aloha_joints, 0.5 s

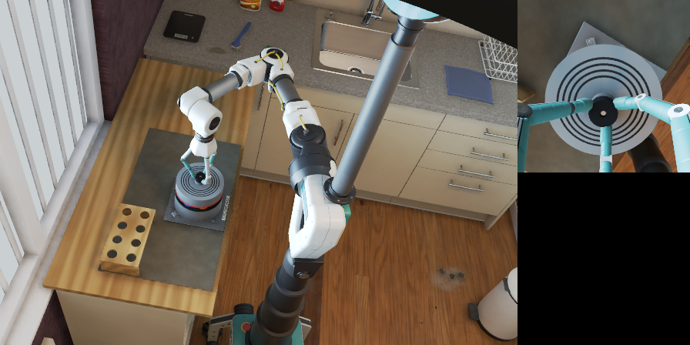R joints 71 82 -70 128 -92 92 56, 326 -307 174, 0 0 -100, -98 17 0, 28, tips 0 -21 198, 18 9 199, -15 13 199. Torso joints 485. Base. Camera 388 828 1610, -14 -62 -77, -99 5 14
[1.232, 1.431, -1.230, 2.240, -1.608, 1.609, 0.975, 0.16, 0.000, -0.021, 0.198, 0.018, 0.009, 0.199, -0.015, 0.013, 0.199, 0.485, 0.000, 0.000, 0.000]

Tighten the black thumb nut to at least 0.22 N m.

[1.228, 1.436, -1.223, 2.241, -1.609, 1.606, 2.177, 0.07, 0.000, -0.002, 0.192, -0.009, -0.005, 0.188, 0.005, -0.008, 0.189, 0.486, 0.000, 0.000, 0.000]
